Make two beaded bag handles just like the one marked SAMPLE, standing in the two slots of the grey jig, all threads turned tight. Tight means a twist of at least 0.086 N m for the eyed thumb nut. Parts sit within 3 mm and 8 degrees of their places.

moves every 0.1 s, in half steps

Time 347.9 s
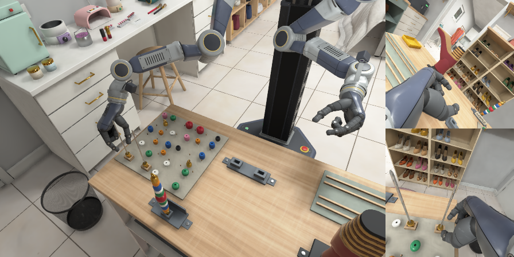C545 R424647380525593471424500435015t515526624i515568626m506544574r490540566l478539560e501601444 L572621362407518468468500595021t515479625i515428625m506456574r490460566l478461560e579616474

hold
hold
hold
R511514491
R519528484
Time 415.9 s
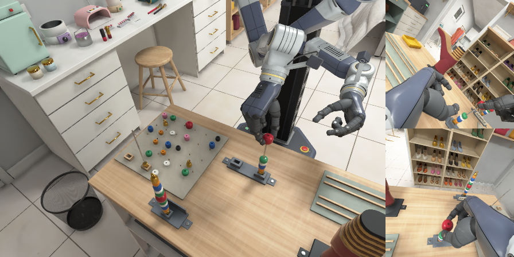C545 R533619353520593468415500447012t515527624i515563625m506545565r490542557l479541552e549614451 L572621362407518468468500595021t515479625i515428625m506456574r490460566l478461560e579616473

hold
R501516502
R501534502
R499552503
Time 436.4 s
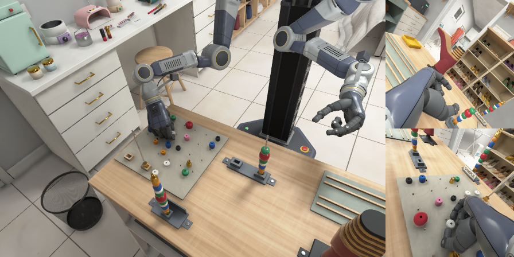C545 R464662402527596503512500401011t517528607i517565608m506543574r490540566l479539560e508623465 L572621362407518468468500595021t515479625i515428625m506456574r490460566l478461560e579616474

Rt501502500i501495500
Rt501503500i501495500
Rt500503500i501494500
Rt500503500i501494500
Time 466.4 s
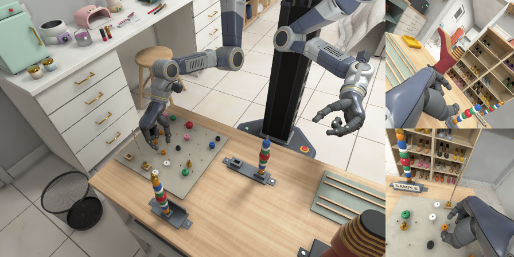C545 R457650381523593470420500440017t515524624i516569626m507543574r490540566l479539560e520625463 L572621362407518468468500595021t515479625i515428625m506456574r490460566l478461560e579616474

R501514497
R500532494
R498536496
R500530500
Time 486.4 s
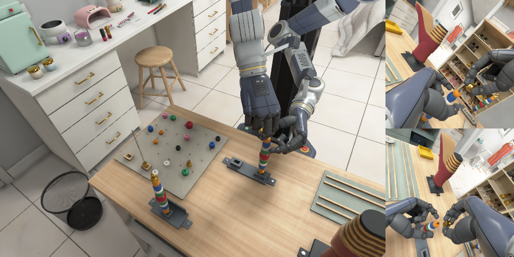C545 R529611352500600500518500402010t515534624i524559626m506560625r489543556l478542551e533604439 L535625353407518468468500595021t515479625i515428625m506456574r490460566l478461560e573612472

R501498502
R503498503t502510497i499494498m500495498
R515500505t502513496i499493497m499494497
R526502507t502514496m499493497
R520504507
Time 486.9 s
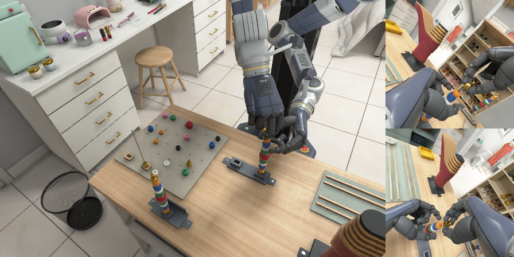C545 R532612353500600500518500402009t516535624i524559625m506558625r489543556l478542551e535605440 L534625353407518468468500595021t515479625i515428625m506456574r490460566l478461560e573612472

R508506503i498492498m500495498
R501506502
R501508502
R501508502
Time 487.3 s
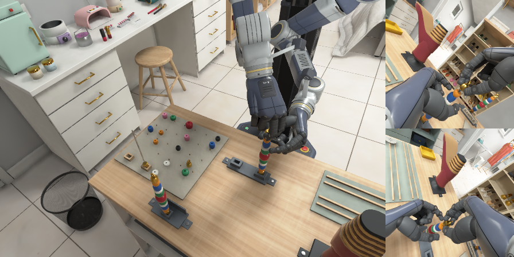C545 R533613353500600500518500402008t516535624i524559626m506558625r489543556l478542551e535606440 L534625353407518468468500595021t515479625i515428625m506456574r490460566l478461560e573612472

R501506502 Lt500494500i500503500
R501504502 Li500504500
R501504502 Lt500494500i500504500
Lt500495500i500504500
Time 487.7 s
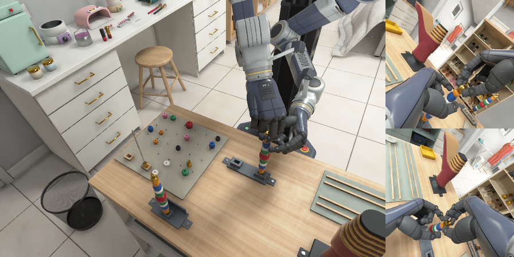C545 R533615353500600500518500402008t516535624i524559626m506558625r489543556l478542551e535607441 L535625353407518468468500595014t515473625i515431625m506456574r490460566l478461560e573612472

Lt500495500i500504500
Lt500496500i500504500
Lt500495500i500504500
Lt499498500i500504500
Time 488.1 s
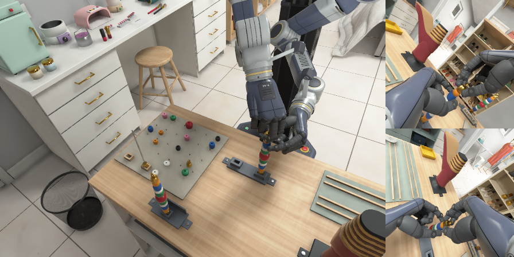C545 R533615353500600500518500402008t516535624i524559626m506558625r489543556l478542551e535607441 L534625353407518468468500595008t515468625i515436625m506456574r490460566l478461560e573612472

Lt499500500i500505500
Lt500495498i500504499
R502500504500508500500 Lt501489496i501508497m500500498r500500498l501500498
R501498502500520500500 L501500502t502483495i502512496m500500497r500500497
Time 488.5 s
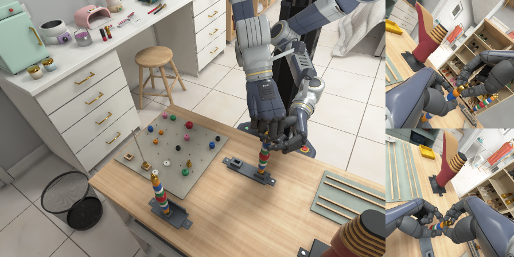C545 R533615353500600500516500401008t516535624i524559626m506558625r489543556l478542551e535607441 L534625353407518468468500595006t515468624i515437625m506456574r490460566l479461559e573612472

R501498502500532500500 L501500502i502513496m500500497l501500497
R501500502498546501500 Lm500500497r500500497
R502500504501556502500 Lm500500497r500500497l501500497
R502500504501558502500 Lm500500497r500500497
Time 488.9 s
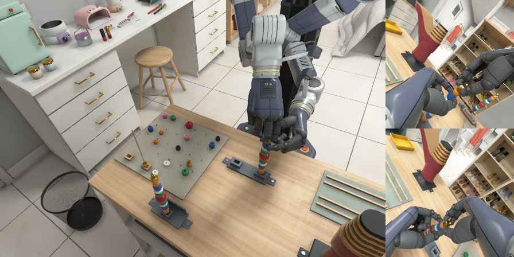C545 R533615353500600500483500402008t515535624i524559626m506558625r489543556l478542551e539608442 L534625353407518468468500595005t515467624i515438625m506456570r490460562l479461556e573612472

R501500502500558500500e529490497
R501500502500558500500 Lm500500497r500499497l500500498
R501500502500558500500t501513496i498491497
R501500502501558502500t500508497i499493497m500498499
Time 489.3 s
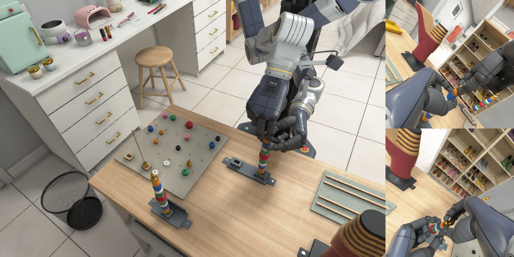C545 R533615353500600500442500419008t515535624i524559626m506558625r489543556l478542551e545605441 L534625353407518468468500595005t516467624i515438625m507456566r490459558l479461553e573612472

R501500502501558502500 Lm500500497r500499498l500499498
R501500502500558500500t502509497
R502500504500558500500m500497499
R502498504500558500500 Lm500499499r499499499l500499499
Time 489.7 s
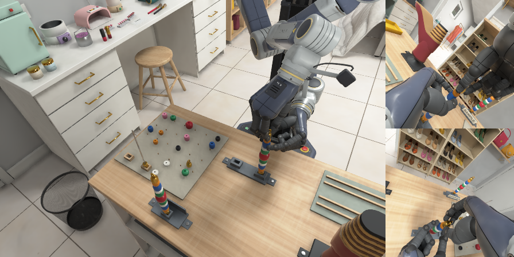C545 R533615353500600500412500452009t514535624i524559625m506559625r489543556l478542551e549597437 L534625353407518468468500595005t516467625i515438625m507456564r490459557l479460551e573612472

R501498502500558500500
R499500503500558500500
R499500503500552500500t503511497i498493498m500496499
R499498503500540500500t503509497i498494498m500497499
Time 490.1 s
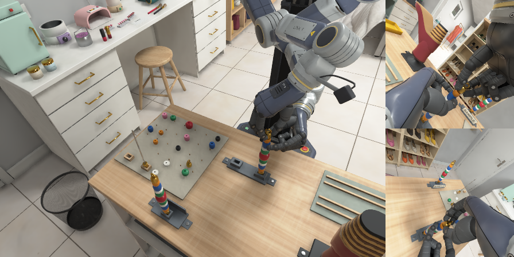C545 R533615353500600500400500494009t514535624i524558625m506559625r489543556l478542551e550583431 L534625353407518468468500595006t516467625i515438625m507455563r490458556l478459551e573612472

R500498504500524500500t501505499i499497499m500499500
Rt499500500i501500500m500501500
Rt499499500i500501500m500502500
Rt500498500i500503500m500503500
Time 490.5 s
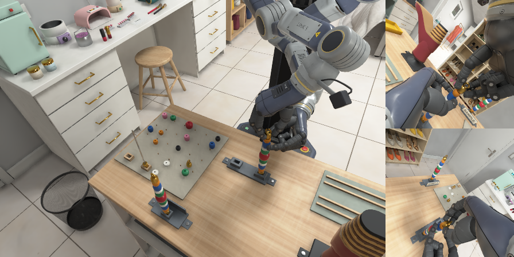C545 R533615353500600500400500504012t515533624i525560625m506559625r489543556l478542551e549577429 L534625353407518468468500595006t516467625i515438625m507455563r490458556l478459551e573612472

R501500502t500497500i500504500m500504500
Rt500497500i500504500m500504500
hold
Rt500498500m500502500r500498503l500499503 L499500503
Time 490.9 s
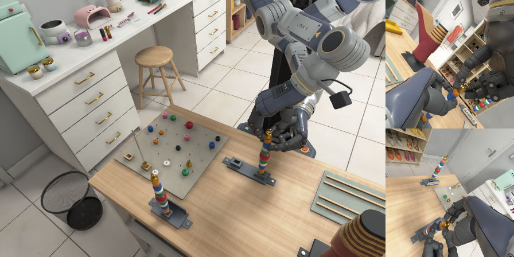C545 R533615353500600500400500504019t514530624i525564625m506564625r489543556l478542551e549577429 L535625353407518468468500595006t516467625i515438625m507455563r490458556l478459551e573612472

Ri499501500r501497504
Rm500501500r500498507l501498506
Rr500499505l501500503
Rt501499500r500500504l500501503
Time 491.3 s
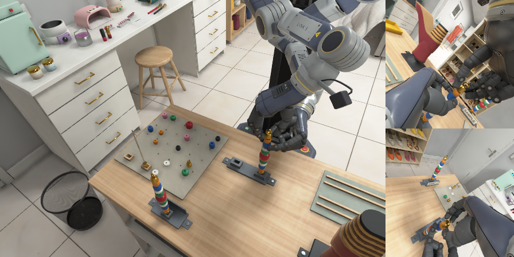C545 R533615353500600500400500504021t514529624i524565625m506565625r490540563l478540556e549577429 L535625353407518468468500595006t516467625i515438625m507455563r490458556l478459551e573612472

Rl500500502
Rr500500502
Rr500500502
R499500503500490500500l501500501
R499500503499470498500l501500501
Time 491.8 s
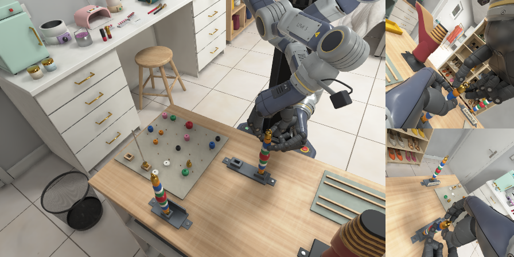C545 R533615353500600500400500501022t515528624i524565625m506565625r490540566l478540558e549579429 L535625353407518468468500595006t516467625i515438625m507455563r490458556l478459551e573612472

R501498502499448498500
R501498502498432501500l500499501
R499500503498422501500
R499500503500414500500
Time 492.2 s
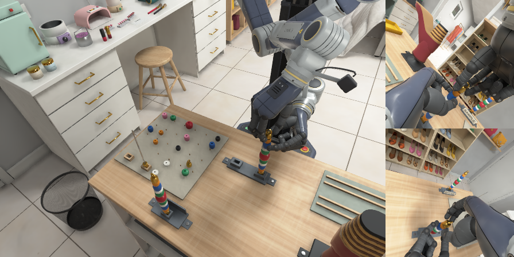C545 R533615353500600500411500454022t515528624i524565625m506565625r490540566l479539560e548597437 L535625353407518468468500595006t516467625i515438625m507455563r490458556l478459551e573612472

R499498503500408500500
R499498503500404500500 Lt500486495r500499500
R498498501500404500500
R500500500500404500500
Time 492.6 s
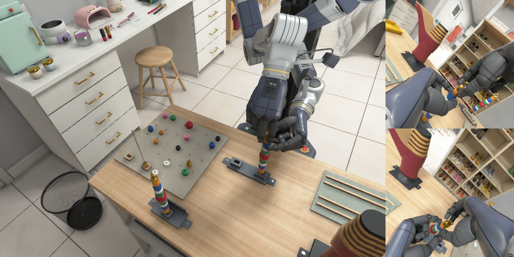C545 R533615353500600500465500406022t515528624i524565625m506565625r490540566l479539560e542607442 L534625353407518468468500595005t516467624i515438625m507455563r490457556l478459551e573612472

R501500502500404500500
R498498501500404500500e466486486
R500498500499404498500
R503498501499402498500
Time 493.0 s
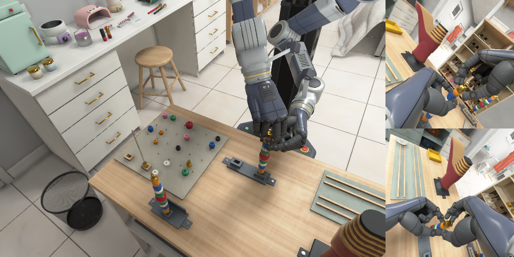C545 R533615353499600500537500407022t515528624i524565625m506565625r490540566l479539560e534605439 L534625353407518468468500595005t516467624i515438625m507455563r490457556l478459551e573612472

R501498502500404500500
R498498501502408499500
R499498503502412499500t500504500i500497500m500497500
R501498502499428498500t500505500i500496500m500495500
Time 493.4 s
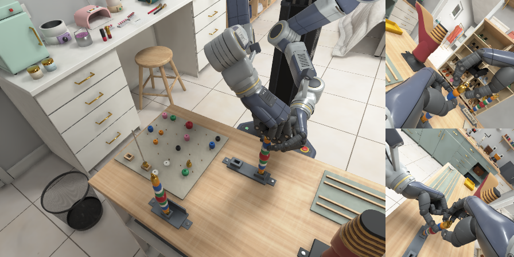C545 R533615352499600500589501454021t515528624i524564625m506565625r490540566l479539560e524590431 L534625353407518468468500595005t516467624i515438625m507455563r490457556l478459551e573612472

R501498502499446498500t500505500i500495500
R502498504500470500500t500505500i500495500m500495500
R502498504500490500500t500505500i500495500m500495500
Rt500499500i500500499m500495500
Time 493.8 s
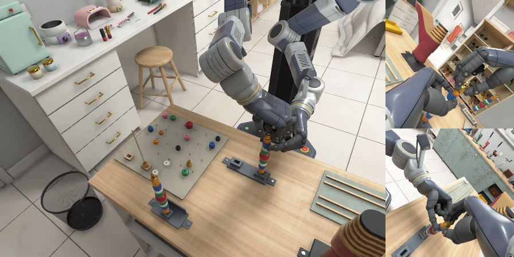C545 R533615352500600500598500478011t515533625i524560626m506559626r490540566l479539560e521578427 L535625353407518468468500595005t516467624i515438625m507455563r490457556l478459551e573612472

Rt500503499i500498499m500499499
Rt501509497i499496499m500498498r500500499l500500499
R501500502500502500500t501513496i499495499m500498498r500500497l501500497
R501500502500518500500t501511497m500496499
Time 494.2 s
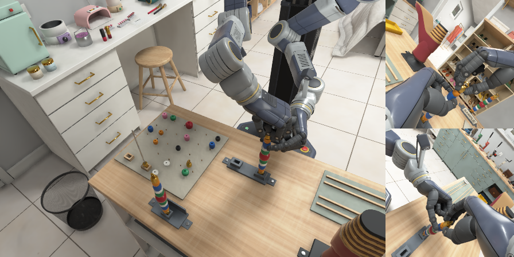C545 R533615352500600500598500478010t515534624i524559625m506558625r490540565l479539559e521578427 L534625353407518468468500595005t516467624i515438625m507455563r490457556l478459551e573612472

R501498502500540500500i499495498m500496498r500500497l501501497
R502498504500562500500t501510497i499494498m500495498r500500497l501501497
R502500504500578500500t501512496r500500497e540584534
R502500504501586502500t502513496i499493498m500494498r500500497l500500498
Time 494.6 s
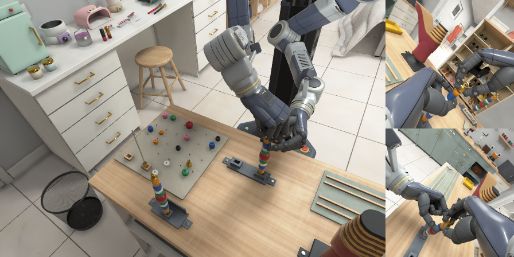C545 R533615352500600500579500438009t515534624i524559625m506558625r490540561l479540555e527595433 L534625353407518468468500595005t516467624i515438625m507455563r490457556l478459551e573612472

R503500501501592502500r500500497l500500498
R503500501500594500500m500494497l500500498
R503500501500594500500r500501498l500501498
R503500501501596502500
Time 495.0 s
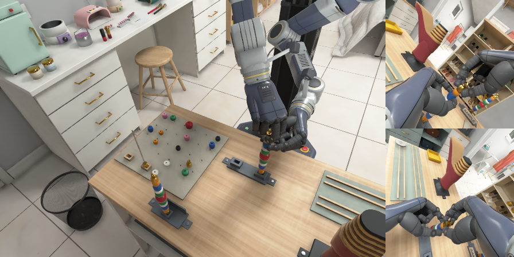C545 R533615353501600500518500402009t515534624i525558625m506558625r490540558l479540552e535607441 L534625353407518468468500595005t515467624i515438625m507455563r490457556l478459551e573612472

R503500501501596502500
R503498501501594502500i498494498r500501499l500501499
R502500499501594502500
R502500499501596502500
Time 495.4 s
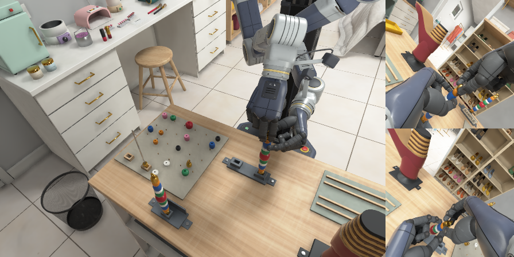C545 R533615353501600500448500415009t515534624i524558625m506558625r490541557l478542551e543606441 L535625353407518468468500595005t516467624i515438625m507455563r490457556l478459551e573612472

R503498501501596502500r499501499
R503498501501592502500
R501498502503588501500
R501498502503578501500
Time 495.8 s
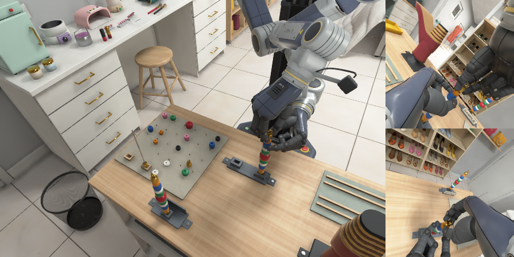C545 R534615352500600500405500469009t515534624i524558625m506558625r490542556l478542551e549592434 L535625353407518468468500595005t516467624i515438625m507455563r490457556l478459551e573612472

R501498502500562500500
R499498503498540501500t501507498i499497499m500497499
R500498504500518500500t500499500i500500501m500499500
Rt500498500i500501500m500501500
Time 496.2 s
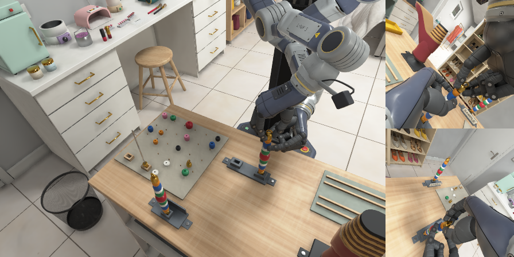C545 R534615352500600500400500501010t515533624i524559626m507558625r490542556l478542551e549578429 L535625353407518468468500595005t516467624i515438625m507455563r490457556l478459551e573612472

Rt500498500i500503500m500503500
Rt500497500i500504500m500504500 Lt500487496i503514495
Rt500496500i500506500m500506500r500499502l500499501
Rt500497500m500505500r501497503l501497503
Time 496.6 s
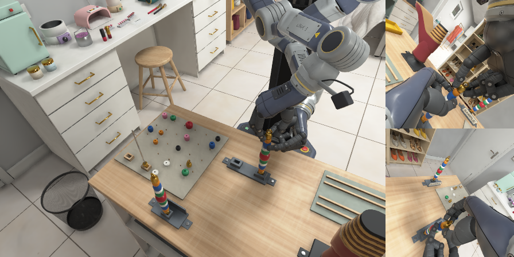C545 R534615352500600500400500501018t515530624i524564626m507562625r490542557l478542551e549578429 L535625353407518468468500595005t516467624i516438625m507455563r490457556l478459551e573612472

Ri500502499r500499506l500499504
Rr500500504l500499503
Rr500499503
Rr500500502l500500503
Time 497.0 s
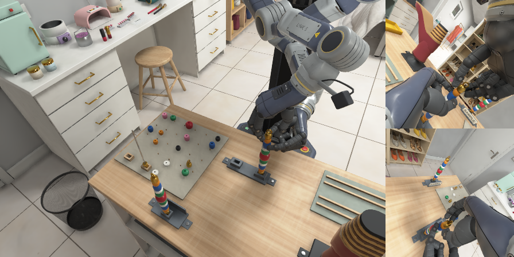C545 R534615352500600500400500501022t515528624i524565625m507566625r490540562l478539555e549578429 L535625353407518468468500595005t516467624i517438625m507455563r490457556l478459551e573612472

Rr500500502
Rr500500502l500501503
Rr500500502l501500502
Rr500500502
R501498502500488500500
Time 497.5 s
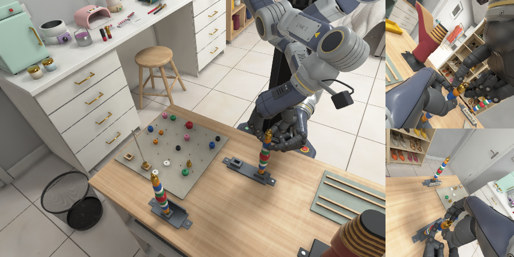C545 R534615352500600500400500501022t515528624i524566625m507566625r490540565l479540559e549578429 L535625353407518468468500595005t516467624i517438625m507455563r490457556l478459551e573612472

R501498502500470500500l500499501
R499500503500448500500
R499500503500428500500
R500500504498416501500e493584542
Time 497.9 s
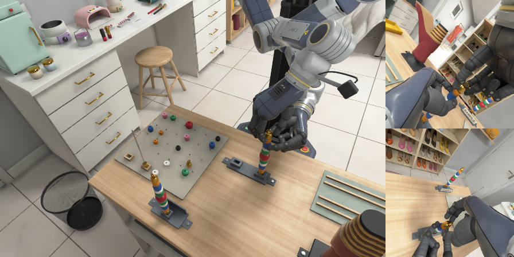C545 R534615352500600500407500464022t515528624i524566625m507566625r490540566l478539560e549593435 L535625353407518468468500595005t516467624i517438625m507455563r490457556l478459551e573612472

R499498503498410501500
R499498503500406500500
R497498503500404500500 Lt502486496i501513495
R499498503500404500500
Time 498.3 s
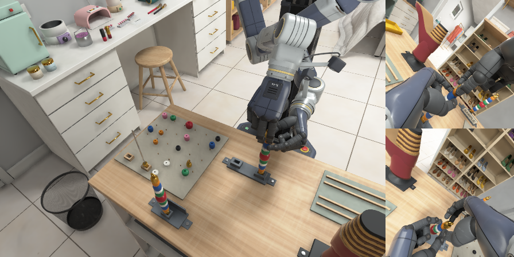C545 R534615353500600500454500411022t515528624i524566625m507566625r490540566l478539560e544606442 L535625353407518468468500595005t516467624i516438625m507455563r490457556l478459551e573612472

R499498503500406500500
R499500503500406500500
R500498500499406498500
R500498500499404498500
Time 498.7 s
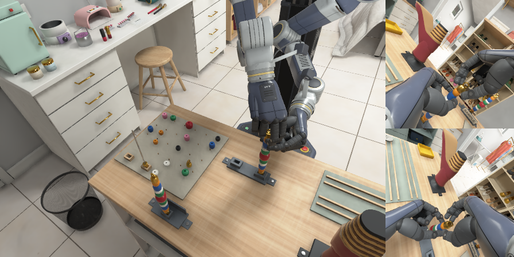C545 R533615352499600500524500403022t515528624i524566625m507566625r490540566l478539560e536606440 L534625353407518468468500595006t516467624i516438625m507455563r490457556l478459551e573612472

R499498503500404500500
R499498503502406499500
R501498502502410499500
R502498504501416497500t500505500i500496500m500495500
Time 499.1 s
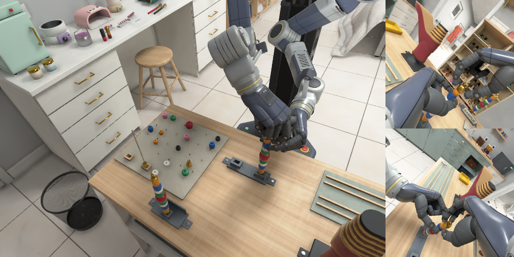C545 R533615352499600500582501443022t515528624i524566625m507566625r490540566l478539560e526593433 L534625353407518468468500595006t516467624i516438625m507455563r490457556l478459551e573612472

R502498504499432498500
R500498504500450500500t500505500i500496500m500495500
R502498504500474500500t500505500i500496500m500495500
Rt500499500i500496500m500495500
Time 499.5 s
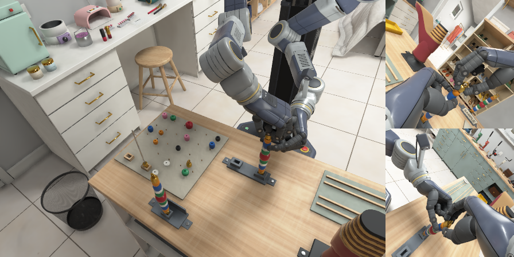C545 R533615352500600500598500478013t515533625i524561625m507560626r490540566l478539560e521579427 L535625353407518468468500595005t516467624i516438625m507455563r490457556l478459551e573612472

Ri500496501m500501500
Rt500506499i499500500m500499499
Rt501513497i499499499m499497498r500501498l501500498
R499500503500504500500t501515496i499497498m499494498r500500497
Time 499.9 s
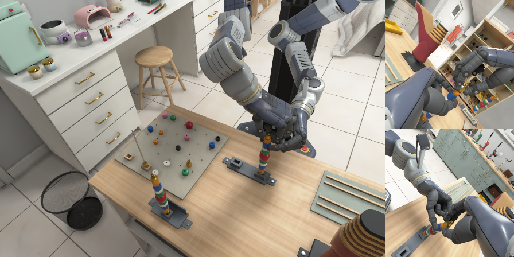C545 R533615352500600500598500478011t515533625i524560626m506560625r490540565l479539560e521579427 L534625353407518468468500595005t516467624i516438625m507455563r490457556l478459551e573612472

R501498502500522500500t501510497r500500497l501500497
R501498502500544500500r500500497l501500497
R502498504500564500500r500500497e535580527 Lt500487496
R503498503500580500500t501511497r500500497l501500498
